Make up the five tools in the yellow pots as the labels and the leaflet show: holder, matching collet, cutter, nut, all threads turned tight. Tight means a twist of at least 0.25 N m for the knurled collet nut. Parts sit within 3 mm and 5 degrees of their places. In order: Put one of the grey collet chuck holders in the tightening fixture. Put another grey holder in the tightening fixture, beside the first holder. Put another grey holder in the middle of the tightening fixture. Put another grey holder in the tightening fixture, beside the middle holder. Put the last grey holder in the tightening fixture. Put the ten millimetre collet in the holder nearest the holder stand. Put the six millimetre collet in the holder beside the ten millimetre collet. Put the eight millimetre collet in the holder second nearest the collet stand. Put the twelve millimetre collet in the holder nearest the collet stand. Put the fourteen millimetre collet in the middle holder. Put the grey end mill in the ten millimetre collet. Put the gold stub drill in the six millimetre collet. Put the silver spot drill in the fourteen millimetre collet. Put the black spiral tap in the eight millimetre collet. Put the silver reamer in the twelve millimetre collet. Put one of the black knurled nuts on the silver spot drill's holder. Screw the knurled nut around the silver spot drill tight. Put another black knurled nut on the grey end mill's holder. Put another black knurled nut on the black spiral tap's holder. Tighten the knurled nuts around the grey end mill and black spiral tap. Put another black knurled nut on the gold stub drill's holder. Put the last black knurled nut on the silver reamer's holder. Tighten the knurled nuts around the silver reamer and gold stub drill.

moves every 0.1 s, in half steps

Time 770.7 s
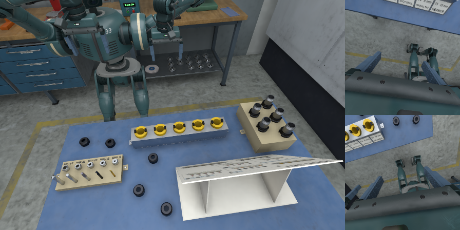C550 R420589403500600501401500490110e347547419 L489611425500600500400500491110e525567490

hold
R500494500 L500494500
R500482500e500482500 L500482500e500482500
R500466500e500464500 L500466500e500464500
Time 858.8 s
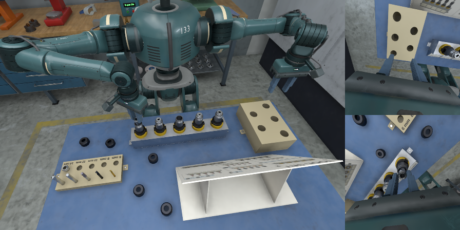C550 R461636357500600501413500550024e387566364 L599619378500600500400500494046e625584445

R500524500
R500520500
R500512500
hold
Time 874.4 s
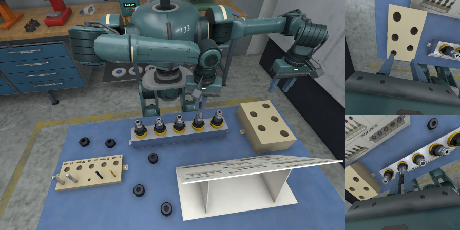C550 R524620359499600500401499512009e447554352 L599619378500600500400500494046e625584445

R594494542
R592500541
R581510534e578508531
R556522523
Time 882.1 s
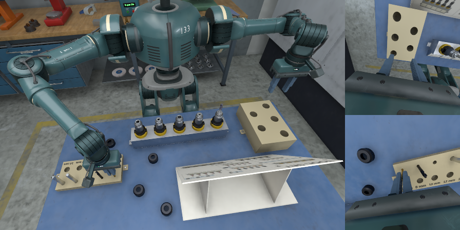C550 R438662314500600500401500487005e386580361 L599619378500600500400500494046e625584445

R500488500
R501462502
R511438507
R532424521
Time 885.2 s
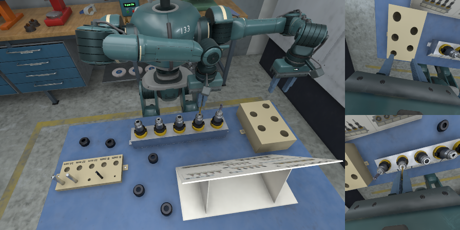C550 R524624366500600500401500487005e451555352 L599619378500600500400500494046e625584445

R500506500
R500510500
R500512500
R499512503
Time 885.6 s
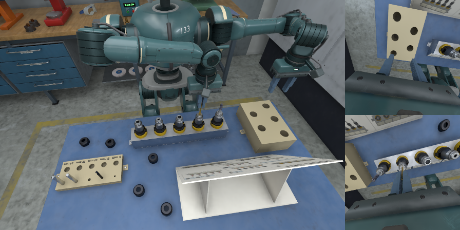C550 R524626366500600500401500487005e451555352 L599619378500600500400500494046e625584445

R499512503
R500510500
R499510498
R500512500
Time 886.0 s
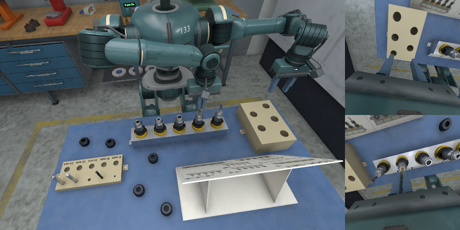C550 R524628366500600500401500487005e452556352 L599619378500600500400500494046e625584445

R500512500
R500512500
R500510500
R500512500
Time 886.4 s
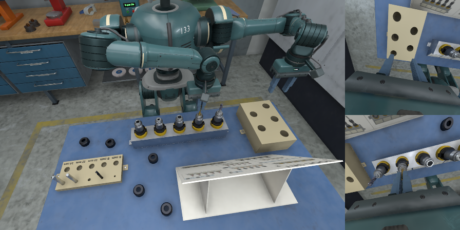C550 R524631366500600500401500487005e452558351 L599619378500600500400500494046e625584445

R500512500
R500512500
R500510500
R500510500
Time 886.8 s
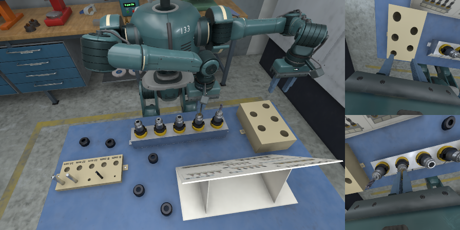C550 R524633366500600500401500487005e452559351 L599619378500600500400500494046e625584445

R500510500
R500510500
hold
R500500500
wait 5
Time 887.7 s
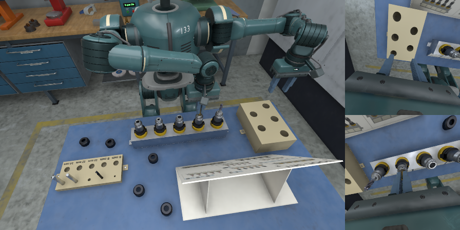C550 R524634366500600500401500487005e452560351 L599619378500600500400500494046e625584445

R500500500500500500524
hold
hold
hold
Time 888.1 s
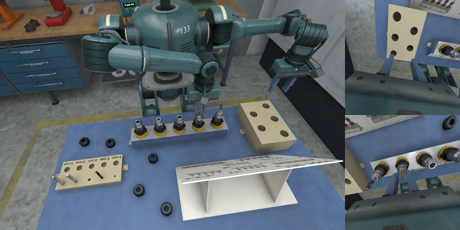C550 R524634366500600500401500487028e452560351 L599619378500600500400500494046e625584445

hold
hold
R500492500
R500468500
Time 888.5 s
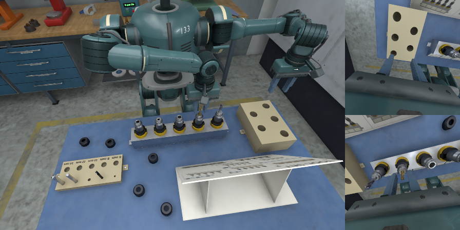C550 R524634366500600500401500487029e452559351 L599619378500600500400500494046e625584445

R492444496500502500500
R465436484500506500500
R438446472500510500500
R416472463500512500500
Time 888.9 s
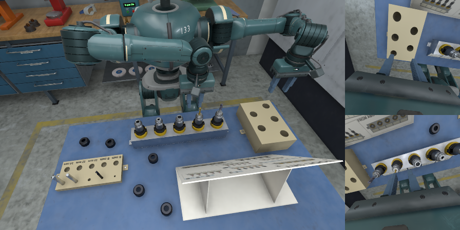C550 R515621362500600500400500492029e443554351 L599619378499600500400499494046e625584445

R406498460500512500500
R401514457501512502500e401504502
R399520458501512502500
R401520457500510500500
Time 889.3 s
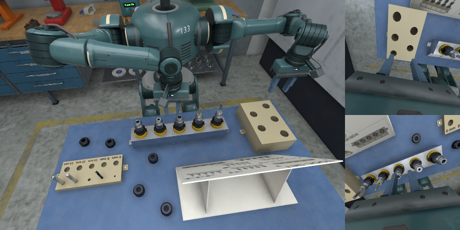C550 R494624353500600500400500501029e422555351 L599619378499600500400499494046e625584445

R401522457500510500500
R401522457501510502500
R402522459501510502500e415522529
R404522459501510502500e419520534
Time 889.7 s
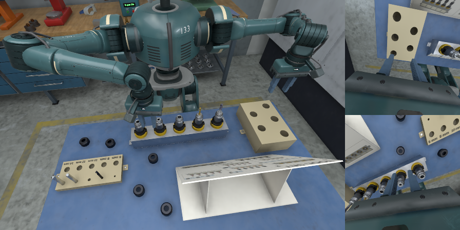C550 R472628343500600500400500508029e401560356 L599619378499600500400499494046e625584445

R403522457500510500500e424522538
R403522457500510500500
R403522457501510502500
R401522457501510502500
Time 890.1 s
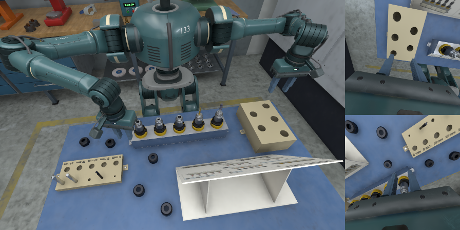C550 R452633334500600501401500516029e386566365 L599619378499600500400499494046e625584445

R404520459498510501500
R401522457498510501500e456520540
R401522457501510502500
R404520459501510502500
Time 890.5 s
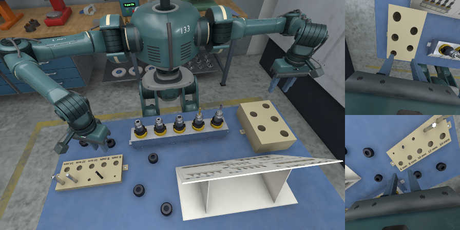C550 R430638325500600501403500523029e376571373 L599619378499600500400499494046e625584445

R404522459500510500500
R402522459498510501500
R404522459498510501500
R413520462500508500500e492508509
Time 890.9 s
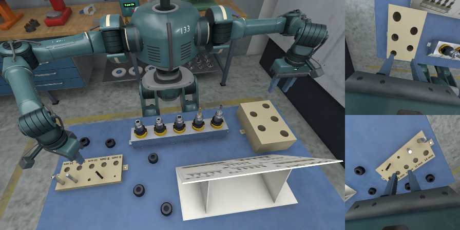C550 R410642316501600500405500530029e371576379 L599619378499600500400500494046e625584445

R416520463501510502500e497506503
R421520465499510503500e500504500
R425526466498510501500
R437532470500508500500
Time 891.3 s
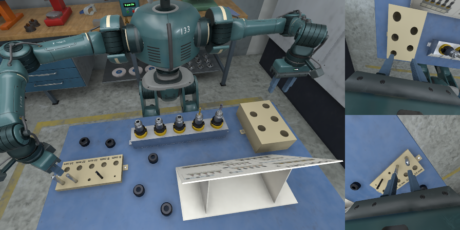C550 R393647308500600500407500537029e370577379 L599619378499600500400500494046e625584445

R453540480
R475550489
R493554498498500501500
R500550500
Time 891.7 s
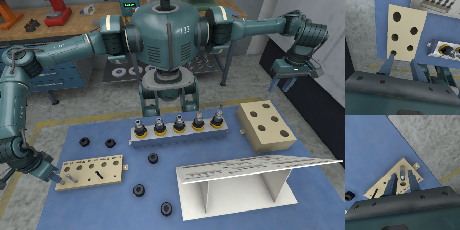C550 R389658307500600500407500537029e372581377 L599619378500600500400500494046e625584445

R500538500
R500520500
R502506499
hold
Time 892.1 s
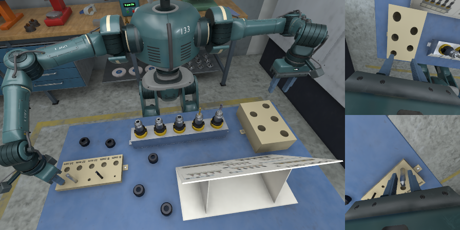C550 R389662306500600500407500538029e372582376 L599619378500600500400500494046e625584445

hold
hold
R500500500500500500472
hold
hold
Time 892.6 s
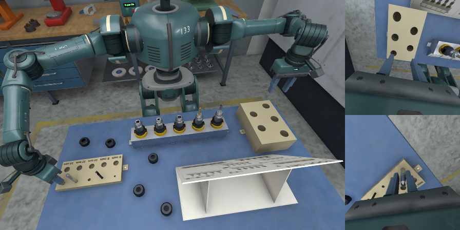C550 R389662306500600500407500537015e372582376 L599619378500600500400500494046e625584445

hold
hold
hold
R500490500
R500466500
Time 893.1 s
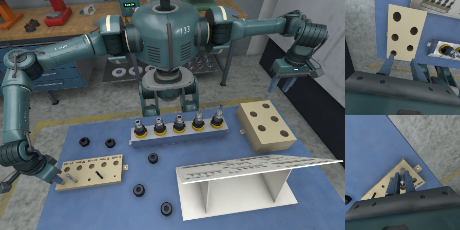C550 R389662306500600500407500537013e372582376 L599619378500600500400500494046e625584445

R503438501
R508412504
R520400508e492470515
R538402519e494466515
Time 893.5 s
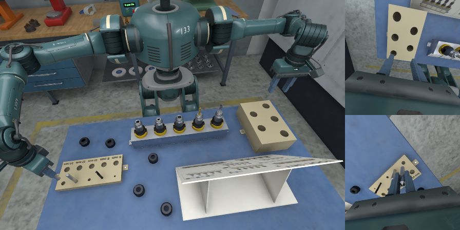C550 R391644307500600500407500537013e370577379 L599619378500600500400500494046e625584445

R558416529
R576438538
R588458542
R596474546
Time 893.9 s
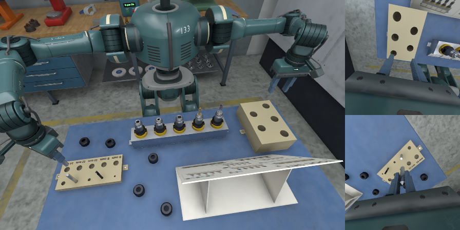C550 R406630315500600500407500537013e370573381 L599619378500600500400500494046e625584445

R600482546
R601486548e517480482
R601488548e520476478
R599488549e526476472
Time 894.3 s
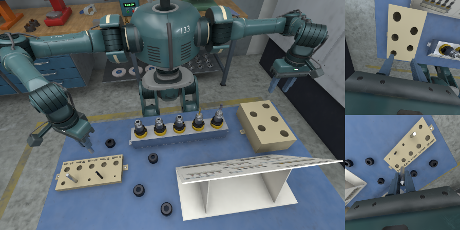C550 R427627325499600500407499537013e373569378 L599619378500600500400500494046e625584445

R598488547
R600488546
R601488548
R598486547e556470458
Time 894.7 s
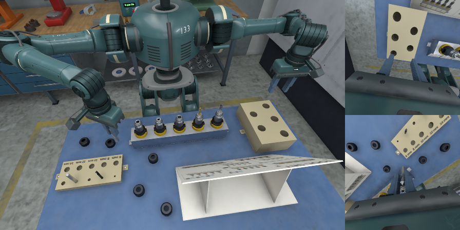C550 R448624336499600500407499538013e381564369 L599619378500600500400500494046e625584445

R598486547e562464460
R600486546e571464459
R600486546e575470460
R598488547e583470464
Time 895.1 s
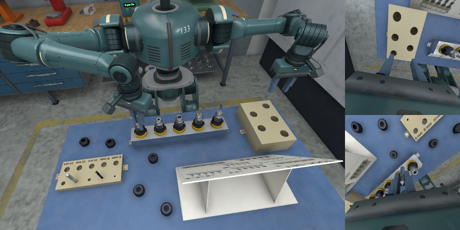C550 R470621346499600500407499537013e397557360 L599619378500600500400500494046e625584445

R596488546499500498500
R595488544
R593492545
R589500544
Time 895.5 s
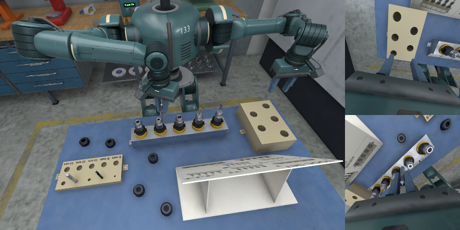C550 R490619356500600500407500538013e416552354 L599619378500600500400500494046e625584445

R579508539e585486490
R556520528
R532524514
R512516504
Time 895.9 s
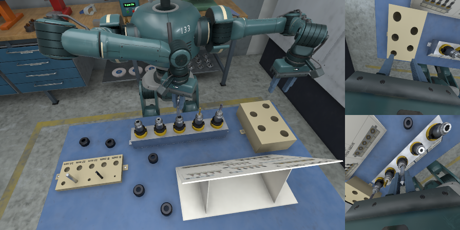C550 R503623362500600500407500538013e430551352 L599619378500600500400500494046e625584445

hold
hold
R500500500
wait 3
R498502501
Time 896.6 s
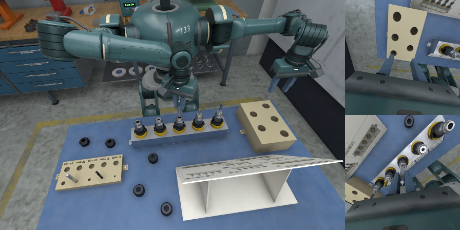C550 R503624362500600500407500538013e430551352 L599619378500600500400500494046e625584445

R498506501
R498510501
R501512502
R501512502
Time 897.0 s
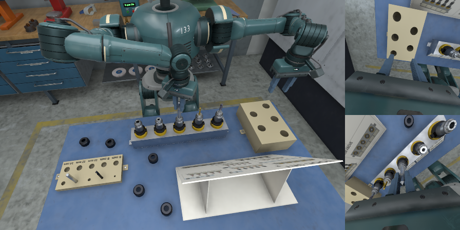C550 R503626363500600500407500538013e430552352 L599619378500600500400500494046e625584445

R500510500
R500508500
R500510500
R500510500
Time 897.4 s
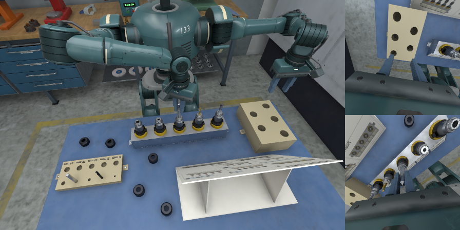C550 R503628363500600500407500537013e431553351 L599619378500600500400500494046e625584445

R500510500
R500512500
R500512500
R500510500
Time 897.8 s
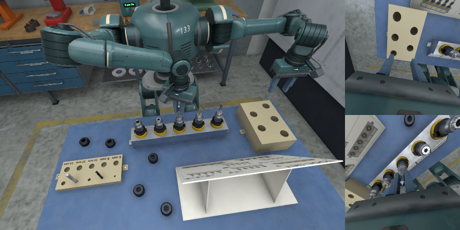C550 R503631363500600500407500537013e431554351 L599619378500600500400500494046e625584445

R500510500
R500510500
R500510500
R500510500
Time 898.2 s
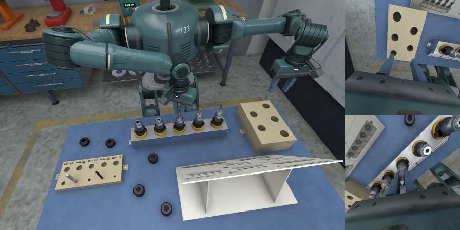C550 R503633363500600500407500538013e432555350 L599619378500600500400500494046e625584445

R500510500
R500508500
hold
hold
R500502500500500500510
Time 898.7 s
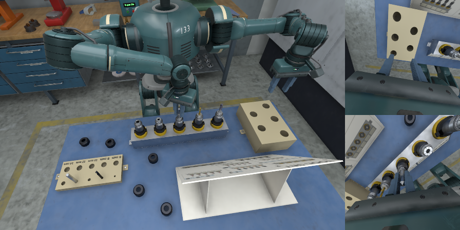C550 R503634363500600500407500538013e432556350 L599619378500600500400500494046e625584445

R500502500500500500509
hold
hold
R500492500
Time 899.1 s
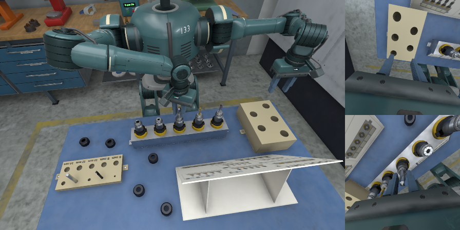C550 R503634363500600500407500538022e432556350 L599619378500600500400500494046e625584445

R500468500
R499442498
R495420497500496500500e481462519
R482416489501492502500
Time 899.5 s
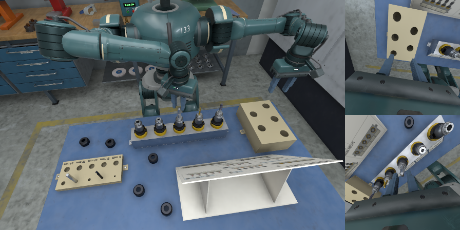C550 R502621362500600500407500536022e429551352 L599619378499600500400500494046e625584445

R457434472501488502500
R432464455500486500500
R419500447500486500500
R414528447500488500500
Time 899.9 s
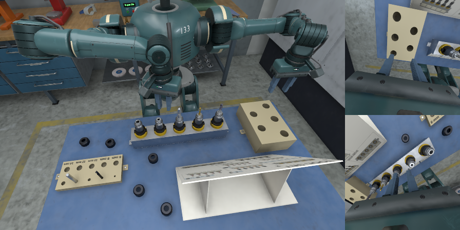C550 R487616353500600500404500526022e415551355 L599619378499600500400499494046e625584445

R417542448501490502500e424536511
R418546445501490502500e429534515
R419546447501490502500e434536518
R419546447500490500500e437538521
